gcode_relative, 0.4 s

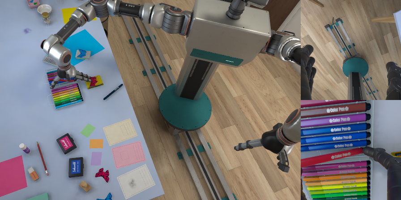R 350 -726 23, -1 0 -100, -54 84 1, 126, tips 0 -94 133, 23 30 147, 0 103 128, -23 104 128. L 661 130 368, 0 0 -100, 0 -100 0, 126, tips 0 76 145, 23 -74 147, 0 -74 147, -23 -74 147. Base. Camera 1004 -279 1115, -52 0 -86, -19 98 11

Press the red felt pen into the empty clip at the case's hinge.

T1 G91 G1 X0.9 Y-1.9 Z3.9
